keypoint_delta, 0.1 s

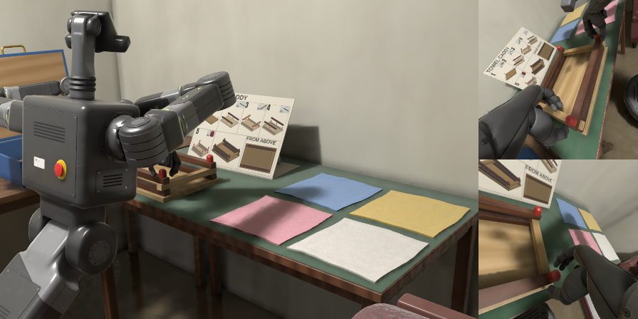R -254 492 1522, 0 100 -1, 100 0 9, 38, tips 14 20 124, 23 73 125, 6 74 125, -10 41 64, -22 40 58. L -486 445 1746, 0 100 0, -100 0 -9, 38, tips 15 -20 124, 24 -73 125, 6 -73 125, -10 -41 66, -21 -39 59. Base. Camera 1349, -1 29 96, 100 3 0

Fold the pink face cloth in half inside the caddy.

R500476501495500499504500500t500499500i500501500m500499500r500500501l500500500 L500500500495500499504500500t500501500i501500500m500499500r500500500l500500500 B500500500
